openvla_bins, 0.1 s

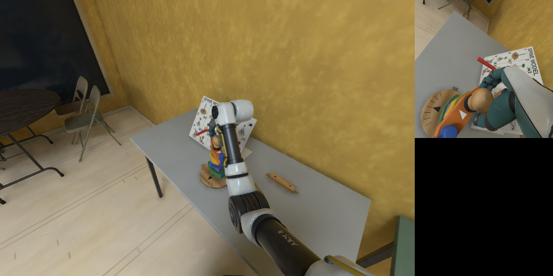R 46 9 733, 1 78 63, -53 -53 66, 48, tips 15 15 124, 23 78 125, 6 79 126, -10 40 66, -22 38 59. Base. Camera 722, 0 -78 -62

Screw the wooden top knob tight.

128 128 128 128 98 104 128 128 128 128 128 128 128 128 128 128 128 128 128 128 128 128 128 128 128
